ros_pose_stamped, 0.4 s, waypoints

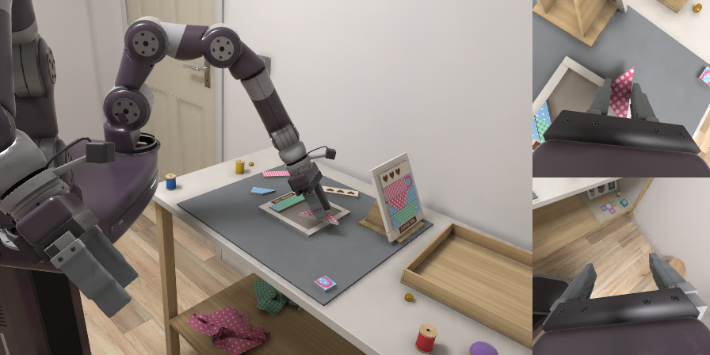R 286 -383 1096, 67 -12 -73, 31 -85 42, 94. L 546 242 869, 53 -15 -84, -27 -96 1, 36. Base. Camera 486 -745 1432, -9 90 -44, 99 12 5
right_pose: {position: {x: 0.2860, y: -0.3825, z: 1.0958}, orientation: {x: 0.902, y: 0.229, z: 0.333, w: 0.151}}
right_gripper: {position: 0.0940}
left_pose: {position: {x: 0.5463, y: 0.2416, z: 0.8694}, orientation: {x: 0.949, y: -0.130, z: 0.284, w: 0.042}}
left_gripper: {position: 0.0356}
base: {forward: 0.0000, left: 0.0000, turn_left: 0.000}

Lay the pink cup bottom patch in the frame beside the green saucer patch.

right_pose: {position: {x: 0.2858, y: -0.3826, z: 1.0959}, orientation: {x: 0.902, y: 0.228, z: 0.333, w: 0.151}}
left_pose: {position: {x: 0.5273, y: 0.2959, z: 0.8687}, orientation: {x: 0.949, y: 0.131, z: 0.284, w: -0.038}}
left_gripper: {position: 0.0298}
